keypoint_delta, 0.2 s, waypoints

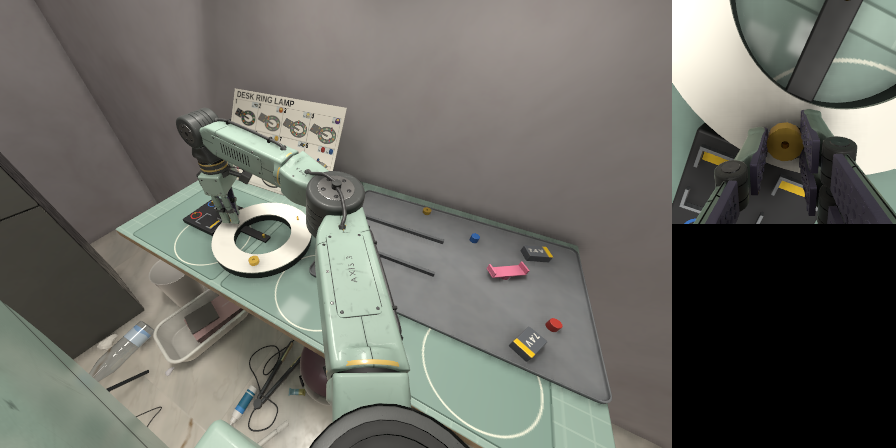R -293 471 548, 0 100 0, -9 0 -100, 22. Base. Head 28 43. Camera 520, 0 68 73, 100 0 0

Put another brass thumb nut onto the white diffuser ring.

R500502501515500485485500515 B500500500
